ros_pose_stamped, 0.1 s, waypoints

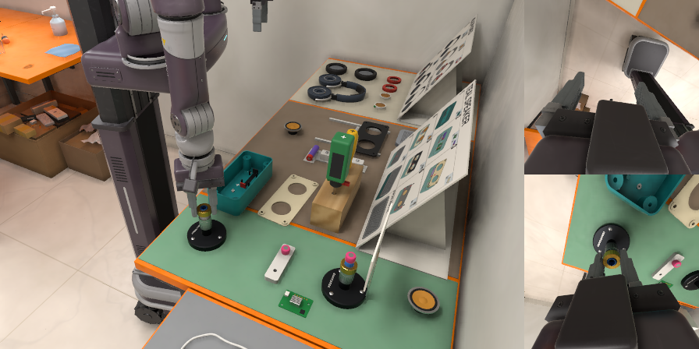R 216 -376 889, 0 0 -100, 93 37 0, 31. L 182 399 1052, 0 0 -100, 0 -100 0, 94. Base. Camera 461 -959 1462, -15 77 -61, 98 20 0
right_pose: {position: {x: 0.2158, y: -0.3765, z: 0.8890}, orientation: {x: 0.562, y: 0.827, z: 0.001, w: 0.002}}
right_gripper: {position: 0.0310}
left_pose: {position: {x: 0.1822, y: 0.3992, z: 1.0525}, orientation: {x: -1.000, y: 0.000, z: 0.001, w: 0.000}}
left_gripper: {position: 0.0940}
base: {forward: 0.0000, left: 0.0000, turn_left: 0.000}

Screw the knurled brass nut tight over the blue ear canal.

right_pose: {position: {x: 0.2157, y: -0.3762, z: 0.8823}, orientation: {x: 0.562, y: 0.827, z: 0.001, w: 0.005}}
right_gripper: {position: 0.0210}
left_pose: {position: {x: 0.1820, y: 0.3991, z: 1.0526}, orientation: {x: -1.000, y: 0.000, z: 0.000, w: 0.001}}
base: {forward: -0.0004, left: 0.0001, turn_left: 0.000}
